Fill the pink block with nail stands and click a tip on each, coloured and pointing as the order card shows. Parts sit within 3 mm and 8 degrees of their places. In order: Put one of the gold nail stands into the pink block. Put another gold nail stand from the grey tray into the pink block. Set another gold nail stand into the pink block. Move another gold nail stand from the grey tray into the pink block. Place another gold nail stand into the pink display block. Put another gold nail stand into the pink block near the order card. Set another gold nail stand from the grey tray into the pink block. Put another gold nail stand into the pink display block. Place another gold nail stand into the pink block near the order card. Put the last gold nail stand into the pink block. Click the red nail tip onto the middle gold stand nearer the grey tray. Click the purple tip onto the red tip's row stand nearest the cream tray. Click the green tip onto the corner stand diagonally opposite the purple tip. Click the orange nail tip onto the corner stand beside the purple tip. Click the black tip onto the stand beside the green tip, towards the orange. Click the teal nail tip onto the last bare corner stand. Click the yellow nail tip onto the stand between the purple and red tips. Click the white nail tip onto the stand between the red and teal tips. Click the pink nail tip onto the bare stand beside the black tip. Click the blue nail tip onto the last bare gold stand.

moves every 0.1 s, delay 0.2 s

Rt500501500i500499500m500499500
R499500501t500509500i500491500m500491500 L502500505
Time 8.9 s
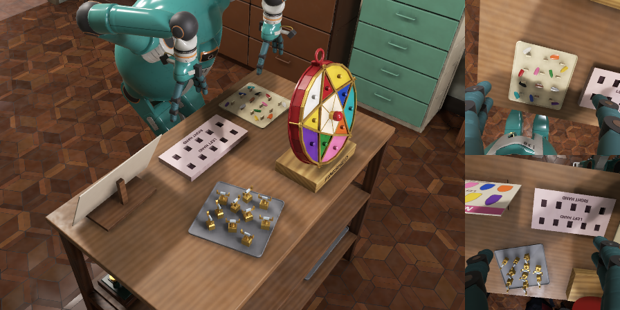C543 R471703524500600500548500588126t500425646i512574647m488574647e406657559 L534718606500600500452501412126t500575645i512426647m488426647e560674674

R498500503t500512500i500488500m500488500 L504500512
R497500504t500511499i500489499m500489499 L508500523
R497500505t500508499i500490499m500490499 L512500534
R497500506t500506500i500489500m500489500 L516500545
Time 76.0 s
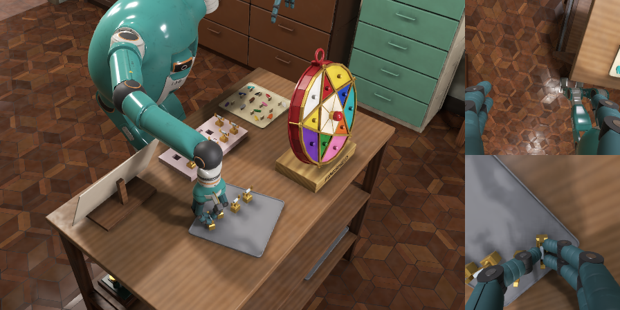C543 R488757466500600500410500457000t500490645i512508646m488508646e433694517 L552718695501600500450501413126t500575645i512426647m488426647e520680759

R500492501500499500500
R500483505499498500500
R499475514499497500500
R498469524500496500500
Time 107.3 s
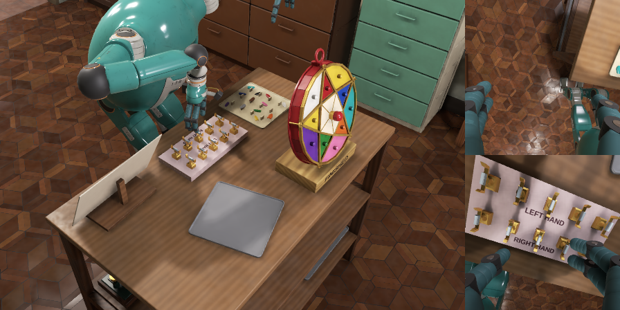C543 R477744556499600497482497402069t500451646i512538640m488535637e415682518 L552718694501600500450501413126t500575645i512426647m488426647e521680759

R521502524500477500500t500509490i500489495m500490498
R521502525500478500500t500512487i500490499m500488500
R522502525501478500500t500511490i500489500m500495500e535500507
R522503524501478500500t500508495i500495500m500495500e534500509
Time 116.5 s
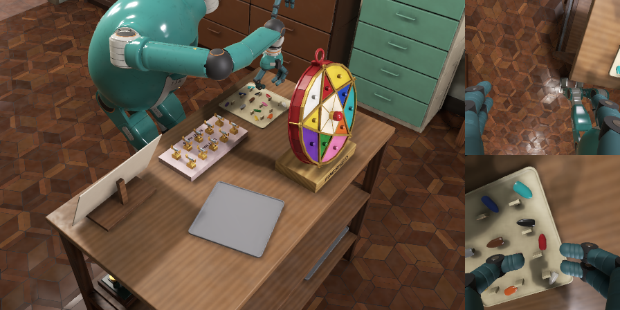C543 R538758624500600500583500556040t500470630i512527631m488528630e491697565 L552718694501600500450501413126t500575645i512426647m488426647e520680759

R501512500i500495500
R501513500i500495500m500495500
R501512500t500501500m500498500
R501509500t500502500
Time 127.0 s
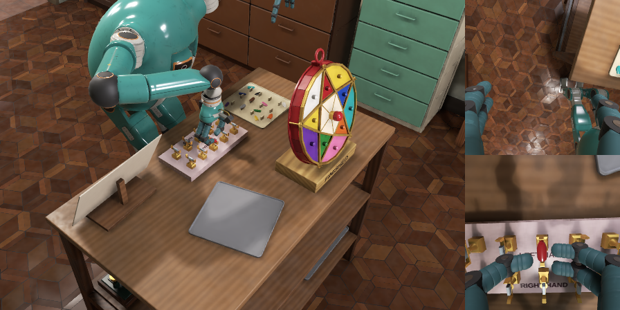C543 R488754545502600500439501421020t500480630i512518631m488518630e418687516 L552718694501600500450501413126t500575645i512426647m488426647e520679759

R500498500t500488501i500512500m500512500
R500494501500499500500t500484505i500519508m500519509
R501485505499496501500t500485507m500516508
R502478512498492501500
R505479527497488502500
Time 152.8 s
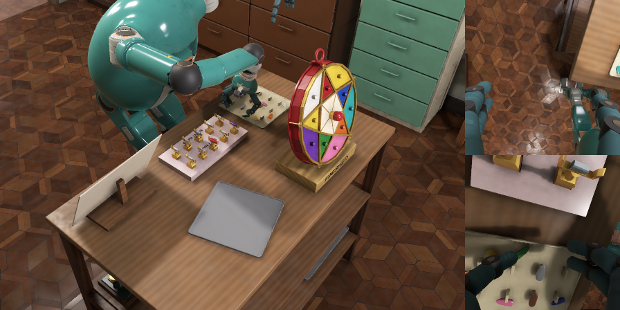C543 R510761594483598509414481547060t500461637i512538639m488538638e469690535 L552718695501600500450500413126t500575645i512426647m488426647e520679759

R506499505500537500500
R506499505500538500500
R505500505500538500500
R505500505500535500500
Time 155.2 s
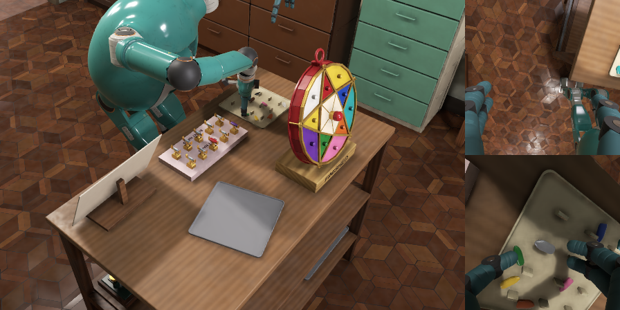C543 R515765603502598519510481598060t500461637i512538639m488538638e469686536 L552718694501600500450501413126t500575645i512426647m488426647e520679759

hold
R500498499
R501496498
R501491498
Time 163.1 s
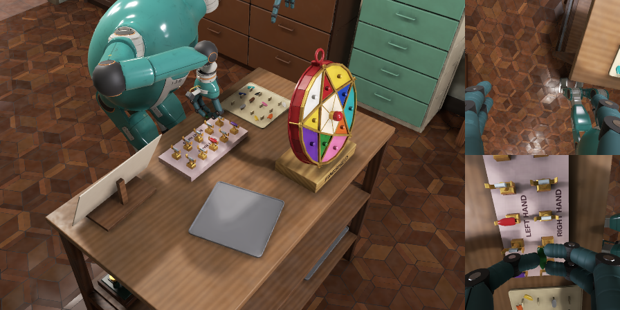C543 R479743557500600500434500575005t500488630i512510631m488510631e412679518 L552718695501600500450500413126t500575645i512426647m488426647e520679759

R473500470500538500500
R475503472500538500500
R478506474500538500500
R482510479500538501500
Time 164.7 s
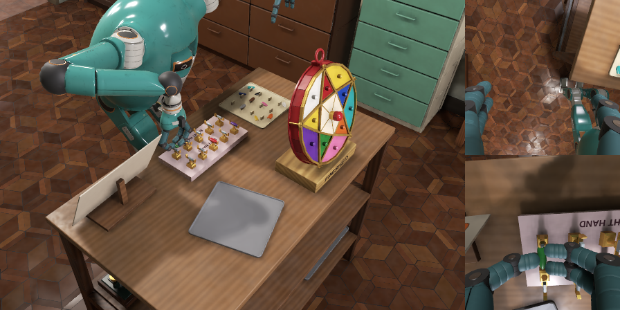C543 R458753534500600500563500578005t500488630i512510631m488510631e385682524 L552718694501600500450501413126t500575645i512426647m488426647e520679759

R500506502
R499506501
R500506500
R500505500
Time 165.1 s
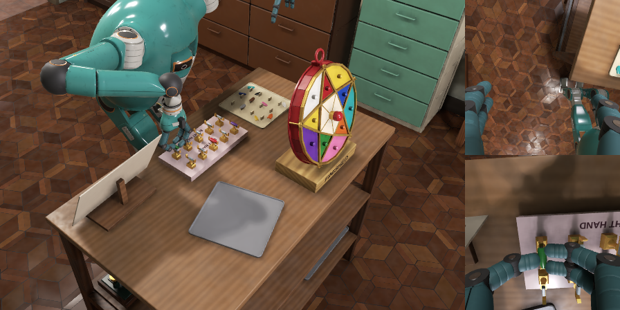C543 R458756535500600500562500578005t500489629i512510631m488511631e385683524 L552718694501600500450501413126t500575645i512426647m488426647e520679759

Rt500503498m500498498
hold
hold
hold
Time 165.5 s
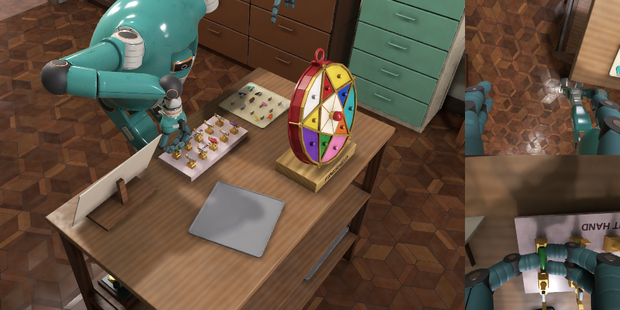C543 R458757535500600500563500578005t500488629i512510630m488510631e385683524 L552718695501600500450501413126t500575645i512426647m488426647e520679759

Rt500503498i500496498
Rt500501500i500499500m500499500
Rt500499500i500501500m500501500
Rt500498500i500503500m500503500
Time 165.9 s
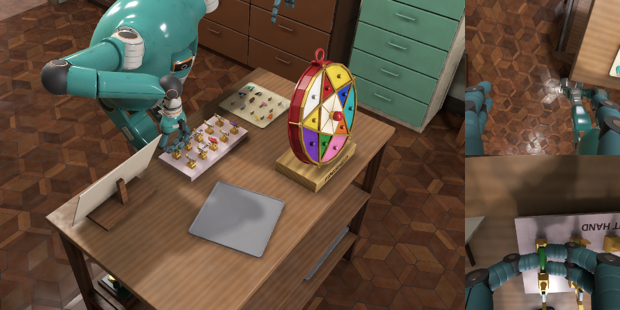C543 R458757535500600500562500578005t500488629i512510630m488510631e385683524 L552718695501600500450501413126t500575645i512426647m488426647e520679759

Rt500496500i500504500m500504500
Rt500496500i500504500m500504500
hold
hold
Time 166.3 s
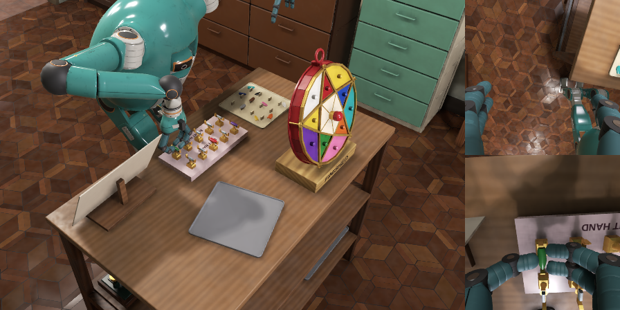C543 R458757535500600500563500578012t500485629i512514630m488514631e385683524 L552718694501600500450501413126t500575645i512426647m488426647e520679759

hold
R500499500
R500498500
R500495500
R500493499
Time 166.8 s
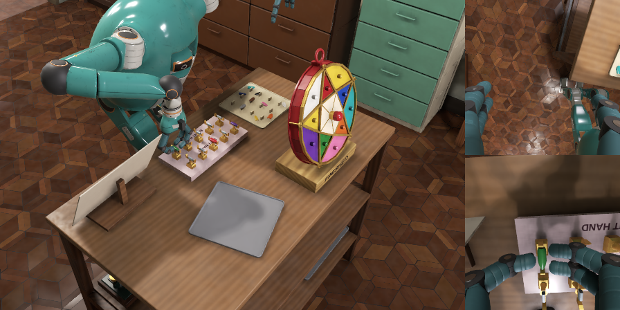C543 R458756535500600500562500578014t500484629i512515630m488515631e385683524 L552718694501600500450501413126t500575645i512426647m488426647e520679759

hold
hold
hold
R501498500t500506500i500495500m500495500
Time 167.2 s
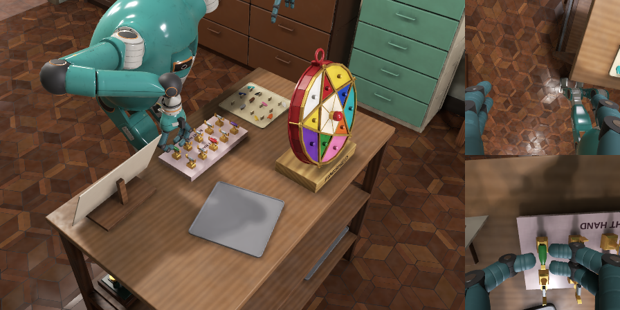C543 R458755535500600500562500578014t500484629i512515630m488515631e385682524 L552718694501600500450501413126t500575645i512426647m488426647e520679759

R502497499
Ri500495500m500495500
Rt500504500i500495500m500495500
R500501500t500503500i500495500m500495500
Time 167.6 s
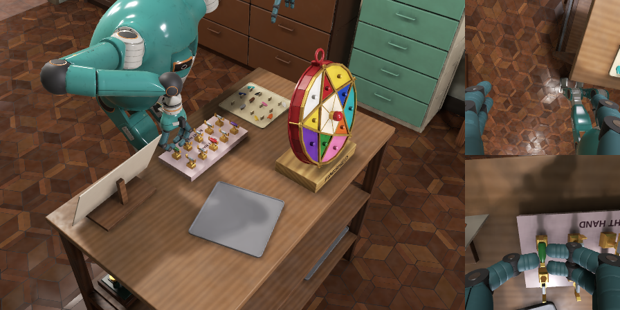C543 R459754535500600500562500578004t500489629i512511631m488511631e385682524 L552718694501600500450501413126t500575645i512426647m488426647e520679759

R500503500t500503500i500495500m500495500
R500505500t500504500
R500506500t500501499i500499499m500498499
R500507500t500503498i500497498m500497498
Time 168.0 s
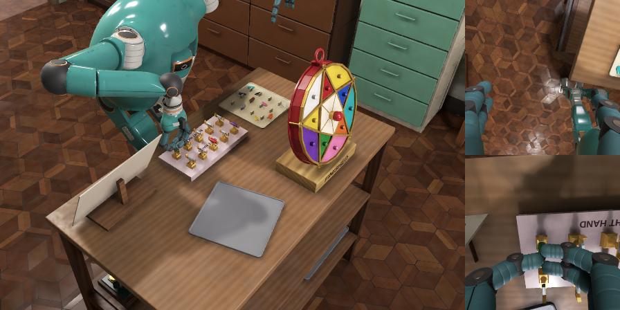C543 R459755534500600500562500578000t500493630i512505631m488505631e386682524 L552718694501600500450501413126t500575645i512426647m488426647e520679759

R500508500t500504497i500496498m500496498
R500510500
R499511500
hold
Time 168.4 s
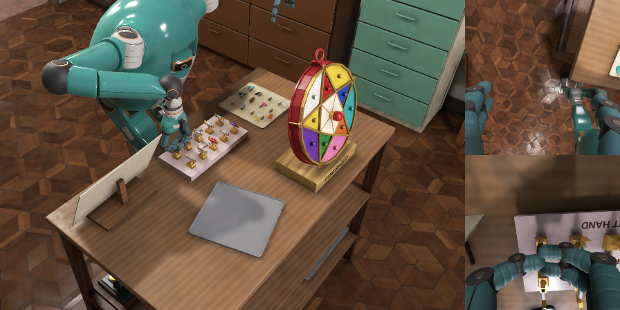C543 R459757535501600500563500578000t500495627i512503628m488503628e386683523 L552718695501600500450500413126t500575645i512426647m488426647e520679759

R499510499
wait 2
R499498499t500500502i500501502m500501502
R499485500501498500500t500489507i500514508m500514508
R505476504501491499500t500472509i500529509m500529509
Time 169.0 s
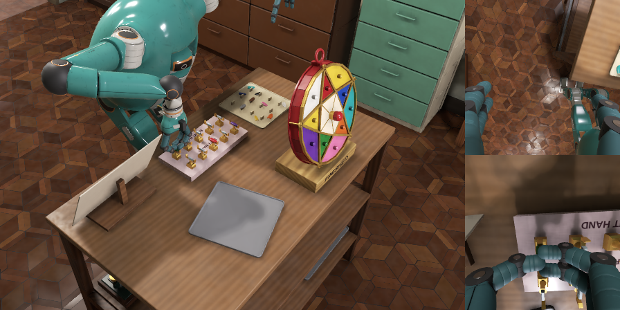C543 R459757535500600500563500578000t500494627i512503628m488503628e386683524 L552718695501600500450500413126t500575645i512426647m488426647e520679759

R512474511502482499500t500470508i500532508m500532508
R524479521503472499500t500479504
R535485529503466499500
R543492536504463499500t500496500m500504500e555495488
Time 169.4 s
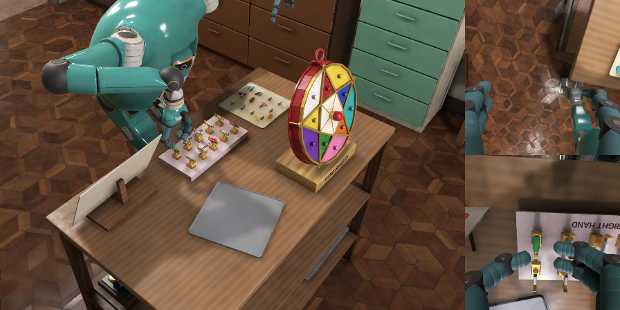C543 R464746539502600503540497591051t500465637i512534639m488534639e390682522 L551718695501600500450501413126t500575645i512426647m488426647e520679759

R547497540505462500500e564492492
R549500541504463500500
R549504541504465501500t500499500
R549507541504467501500
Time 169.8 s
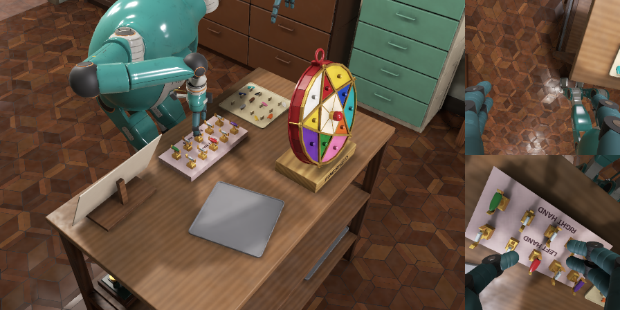C543 R484744556498600509485491598059t500462637i512538639m488538639e418680518 L552718695501600500450501413126t500575645i512426647m488426647e520679759

R548509541504468501500e570505517
R548510542504470501500
R548512542503472501500
R547515541502474501500
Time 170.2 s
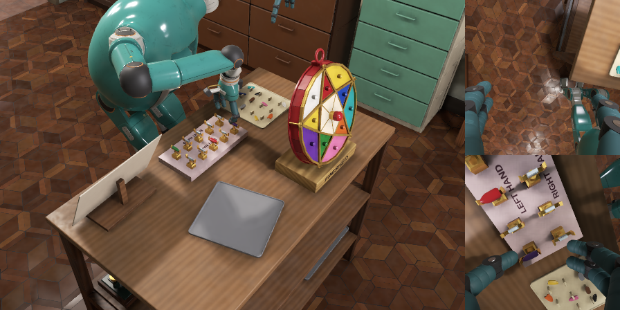C543 R503747571491599512445485582060t500461637i512538639m488538639e450682525 L552718694501600500450501413126t500575645i512426647m488426647e520679759

R546517539502477501500
R541518536501485501500
R534518530501493500500
R523517520
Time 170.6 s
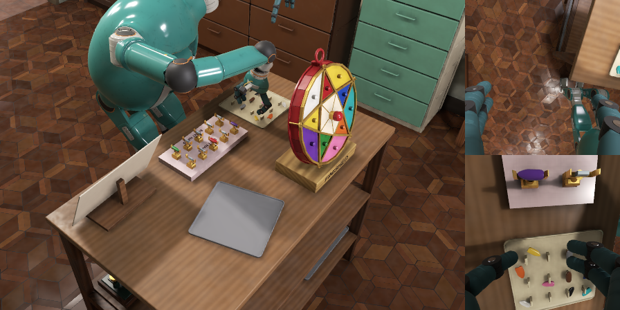C543 R526755591483598511419480555060t500461637i512538639m488538639e475690541 L552718694501600500450501413126t500575645i512426647m488426647e520679759

R513515511500500499500
R506509504
hold
R500500500
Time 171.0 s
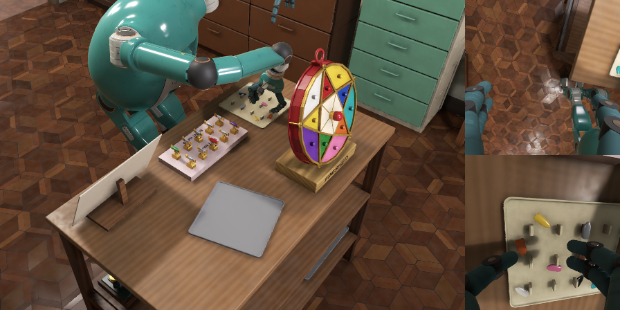C543 R533761596483598511418480553060t500461637i512538639m488538639e481694548 L552718694501600500450501413126t500575645i512426647m488426647e520679759

hold
R500501500
R500506500
R500511499
R500510499
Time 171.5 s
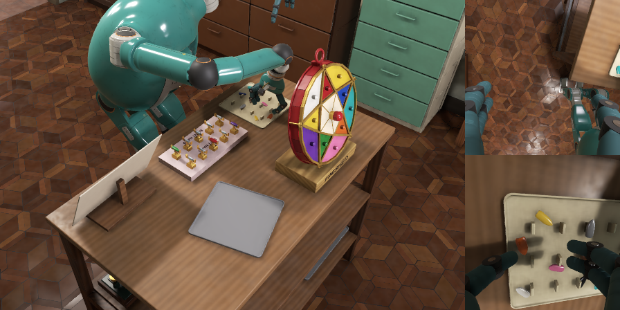C543 R533762597484598511418481553060t500461637i512538639m488538639e481695548 L552718695501600500450500413126t500575645i512426647m488426647e520679759

R500506500
R497503502500502500500
R494501504500504500500
R493500505500506500500
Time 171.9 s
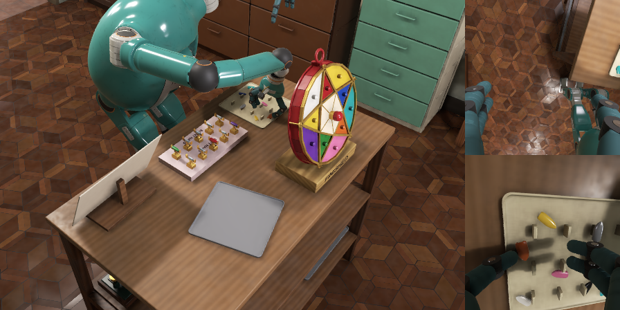C543 R533765597484598511418481554060t500461637i512538639m488538639e481696547 L552718695501600500450500413126t500575645i512426647m488426647e520679759

R493500505500507500500
R496500503500505500500e498496498
Re500497500
R501498500
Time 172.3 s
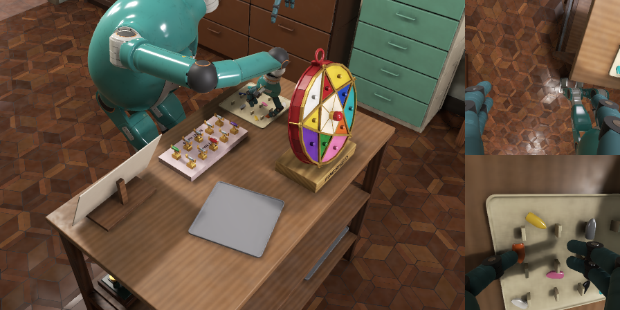C543 R530765599485598512423481561060t500461637i512538639m488538639e480695546 L552718694501600500450501413126t500575645i512426647m488426647e520679759

R502496499
R502490499
R500488500
R500491500
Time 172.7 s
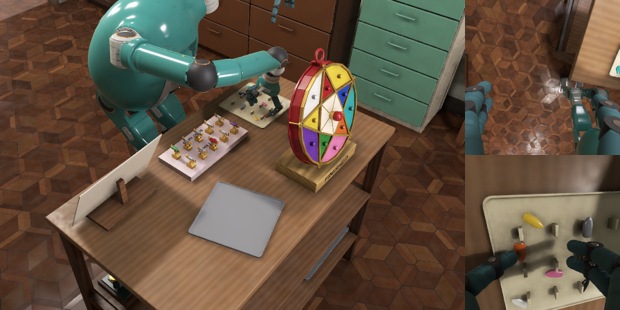C543 R531763598485598512423481561060t500461637i512538639m488538639e480694546 L552718694501600500450501413126t500575645i512426647m488426647e520680759

hold
hold
hold
R502500499500492500500t500505495i500492491m500492491
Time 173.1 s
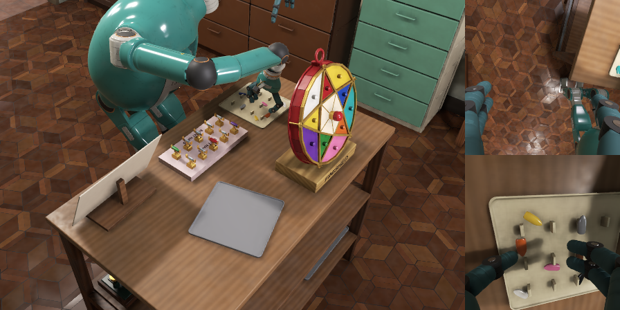C543 R531761598485598512423481561060t500461637i512538639m488538639e480693546 L552718694501600500450501413126t500575645i512426647m488426647e520680759

R503500498499483499500t500512492i500488492m500489492
R503500498499474498500i500489493m500490493
R502500498499467498500i500491498m500491498
R502501499499463498500t500503499m500494499
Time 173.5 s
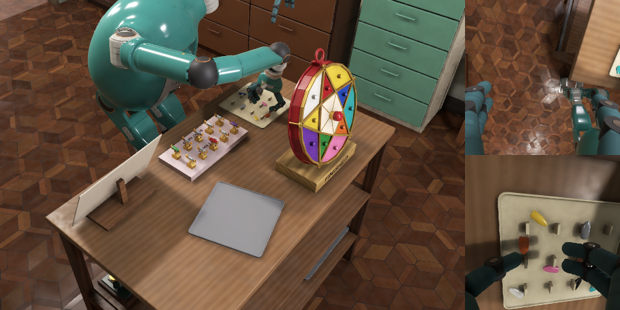C543 R532761597484599507408483536038t500472630i512526631m488527631e482693548 L552718695501600500450501413126t500575645i512426647m488426647e520680759

R502501500500461498500t500502500i500495500m500495500
R501500499500460497500t500503500i500495500m500495500
R501500499500460497500t500506500i500498500m500498500e500498501
R501500499501460497500t500509497i500497498m500497498
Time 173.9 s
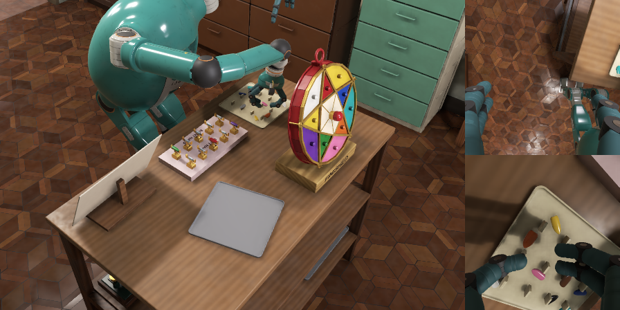C543 R532761597486599498402486485029t500474629i512521631m488521631e483694550 L552718695501600500450501413126t500575645i512426647m488426647e520680759

R501500499501460498500t500502500i500498500m500498500
R501501499501461498500t500501500i500500501m500499500
R502501499502460498500t500506497i500493497m500493497
R501501498502460498500t500502501i500499501m500499501e496500494
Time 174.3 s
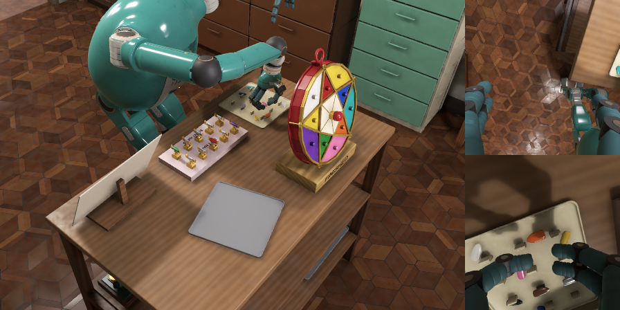C543 R533761596493599493433490427021t500480629i512518630m488518630e483694550 L552718694501600500450500413126t500575645i512426647m488426647e520680759

R501500498502461499500t500505498i500495498m500495498
R502500498502460499500t500498503i500503502m500502502
R502501499502460499500t500498502i500502501m500502501
R501501498502460500500
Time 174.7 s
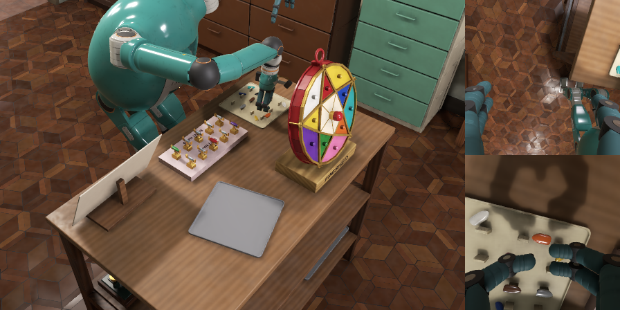C543 R534761596498600493479493402013t500484628i512515629m488514629e481695548 L552718695501600500450501413126t500575645i512426647m488426647e520680759

R501501498503461501500
R502501498503461501500e497501496
R502501498502461501500
R502502498502462501500
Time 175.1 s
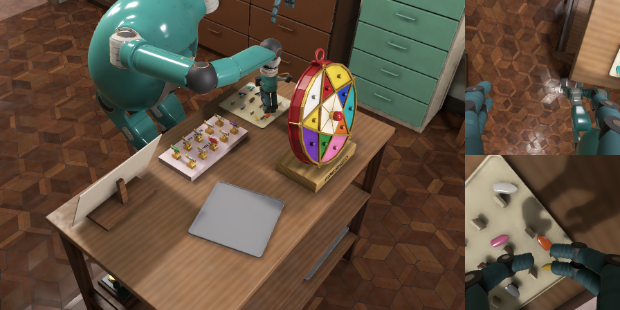C543 R534762595501600497538497407018t500482630i512517630m488517630e480696545 L552718694501600500450500413126t500575645i512426647m488426647e520680759

R502504498502467501500
R503506498501478500500
R503508498500488500500
R501506498
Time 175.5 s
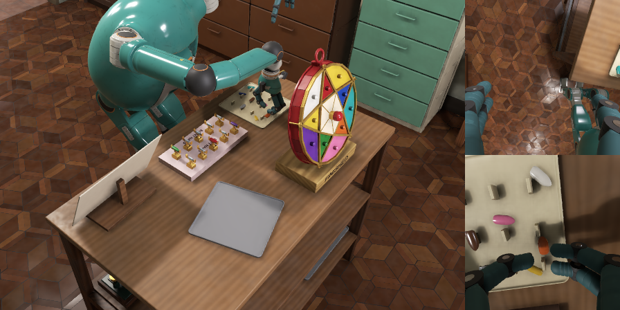C543 R536764594500600500577500436018t500482630i512517631m488517630e479698545 L552718694501600500450501413126t500575645i512426647m488426647e520679759

R500503499500499500500
hold
hold
R500505501t500499500i500501500m500501500
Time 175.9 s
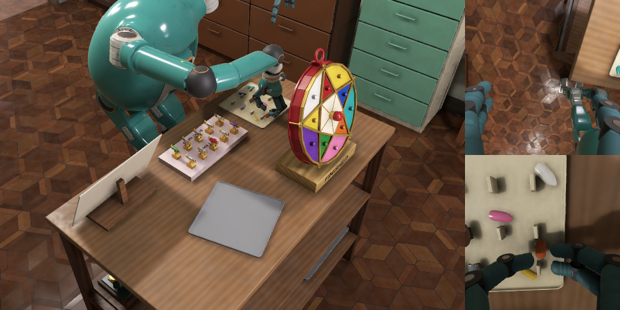C543 R536765594500600500579500438018t500482630i512517631m488517630e479699545 L552718694501600500450501413126t500575645i512426647m488426647e520679759

R500510502
R500510501
R500508500
R500505500
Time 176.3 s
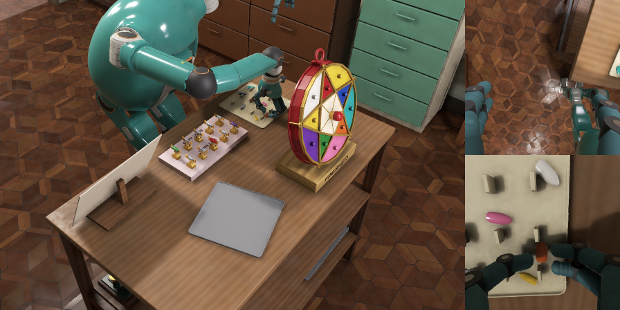C543 R536768594500600500579500438020t500481630i512518631m488518630e480701545 L552718694501600500450501413126t500575645i512426647m488426647e520679759

R500503500
hold
hold
Rt500505500i500496500m500496500
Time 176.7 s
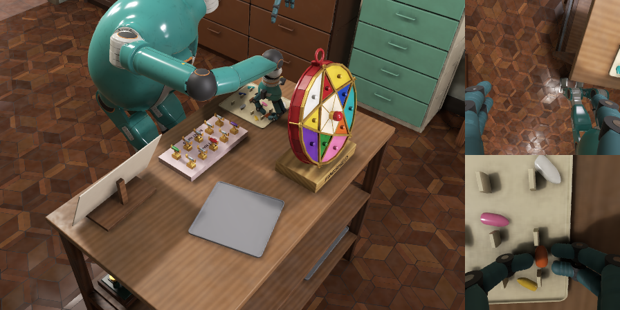C543 R536770594500600500578500438020t500481630i512518630m488518630e480702545 L552718694501600500450501413126t500575645i512426647m488426647e520679759

Rt500506500i500495500
Ri500495500m500495500
Rt500504500i500495500m500495500
Rt500503500i500495500m500495500
Rt500499499i500499500m500499500
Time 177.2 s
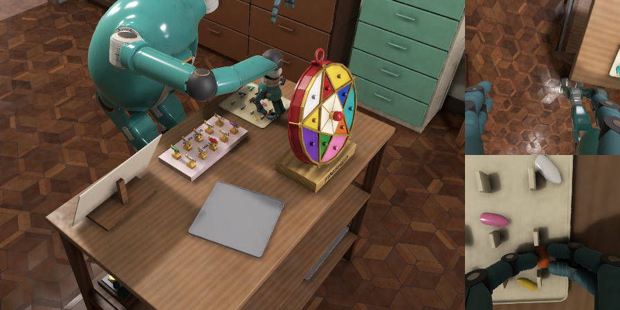C543 R536770594500600500578500438010t500486630i512513631m488513631e480702545 L552718694501600500450501413126t500575645i512426647m488426647e520679759

Rt500501497i500498498m500498498
R500502500t500502497
Rt500504498i500497499m500497499
hold
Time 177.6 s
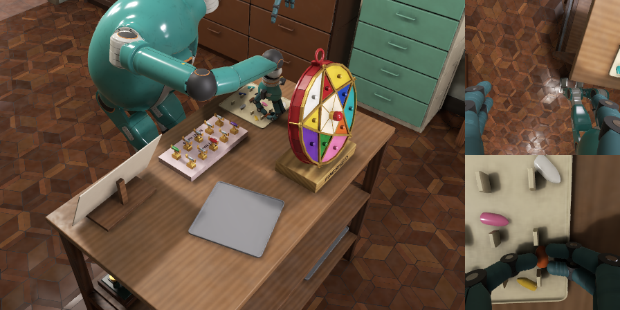C543 R536770594500600500578500438010t500485629i512512630m488512630e480702545 L552718694501600500450501413126t500575645i512426647m488426647e520679759

R500501500
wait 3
R500498500
R500496500500501500500
R500493500500504500500
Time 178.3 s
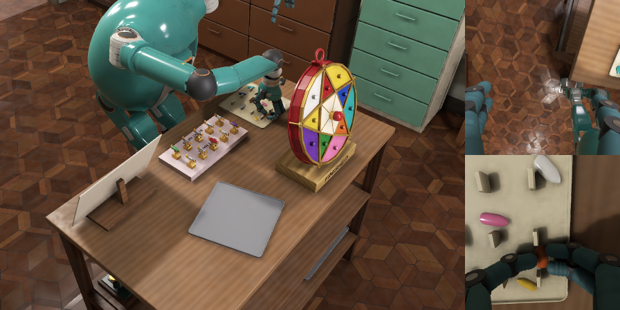C543 R536770594500600500578500438009t500486629i512512631m488512631e480702545 L552718694501600500450501413126t500575645i512426647m488426647e520679759

R498491500500508500500
R494487498500515500500
R489484495500521500500
R478483490500528500500
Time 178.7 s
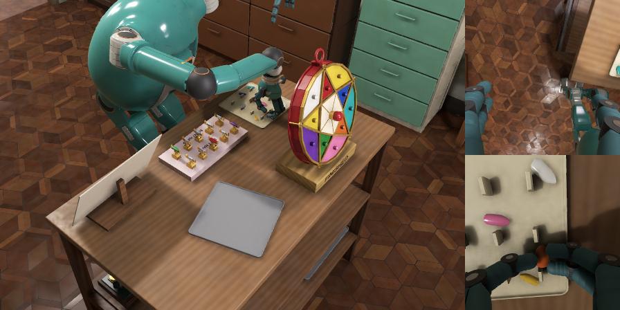C543 R535767594500600500572500431009t500486629i512512631m488513631e479699544 L552718695501600500450500413126t500575645i512426647m488426647e520679759

R467483486500533501500
R458484482500535501500
R453485480500536500500
R451487479501536500500e459484472
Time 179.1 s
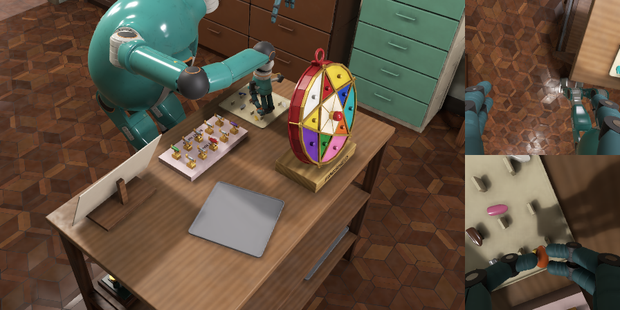C543 R524759589500600500536500407009t500486629i512512631m488513631e469694535 L552718694501600500450500413126t500575645i512426647m488426647e520679759

R452489479501536501500
R456492482500536501500
R462495484500534501500
R474497489500530501500
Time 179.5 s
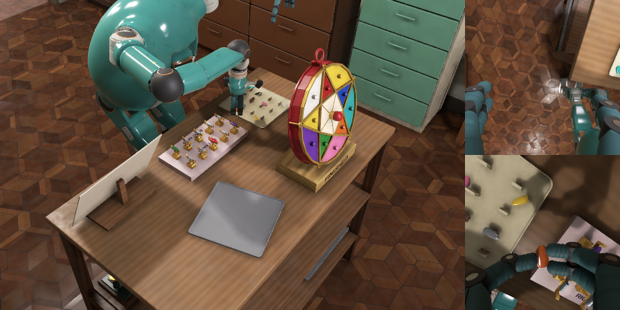C543 R503754580500600500482500402009t500486629i512512631m488513631e451688524 L552718694501600500450500413126t500575645i512426647m488426647e520679759

R484500493500525501500
R493502496500518500500
R498502499500511500500
R500501500500506501500
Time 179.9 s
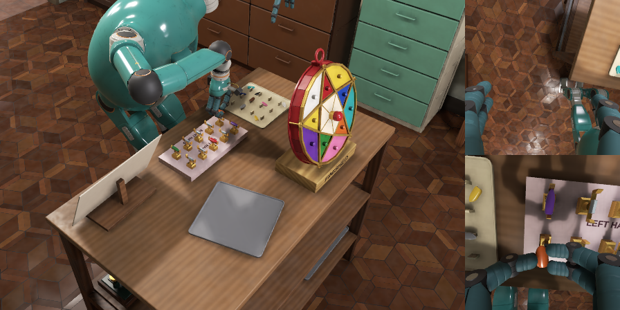C543 R492753576500600500441500419009t500486629i512512631m488513631e442687520 L552718695501600500450500413126t500575645i512426647m488426647e520679759

R500501500t500503499i500497498m500497498
R500500500500500500500
R500500500
Rt500504498i500496498m500497498
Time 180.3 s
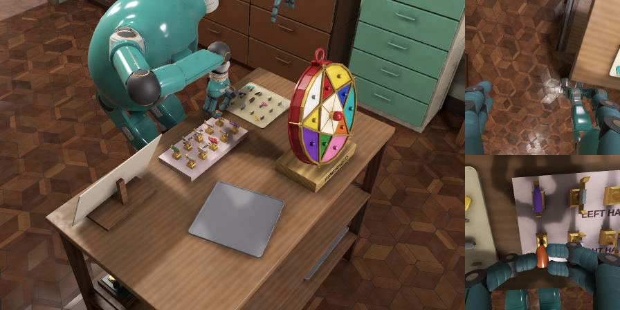C543 R492753576500600500437500422009t500485630i512512631m488512631e442688520 L552718695501600500450501413126t500575645i512426647m488426647e520679759

R501504499t500506497i500495497m500495497
R501507499e500499500
R501506500t500507496i500494497e501501500
R501504500m500495498e502501501
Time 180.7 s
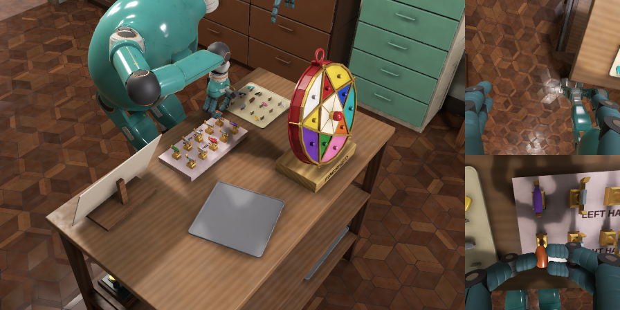C543 R492754576500600500437500422009t500485630i512511630m488512630e442688520 L552718695501600500450501413126t500575645i512426647m488426647e520679759

R500504500
R500505500
hold
hold
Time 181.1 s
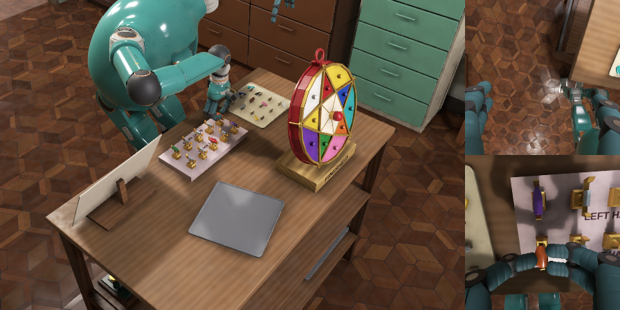C543 R492756576500600500437500422009t500485630i512511630m488512630e443688520 L552718695501600500450500413126t500575645i512426647m488426647e520679759

Rt500509495i500493497m500493497
Rt500513492i500490494m500490495
Rt500515491i500489494m500489494
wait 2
R500504500
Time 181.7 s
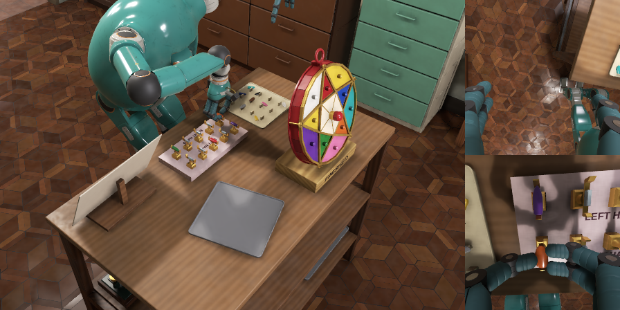C543 R492756576500600500437500422009t500486630i512511630m488512630e443688520 L552718695501600500450501413126t500575645i512426647m488426647e520679759

R500505500
R500506500
R500507500
R500508500
R500509500
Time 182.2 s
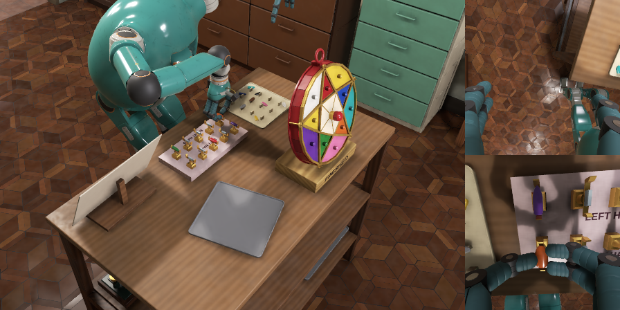C543 R492756576500600500437500422009t500485630i512511630m488512630e443688520 L551718695501600500450501413126t500575645i512426647m488426647e520679759

R499509500
R499510500
R500510500501500501500
R500510500
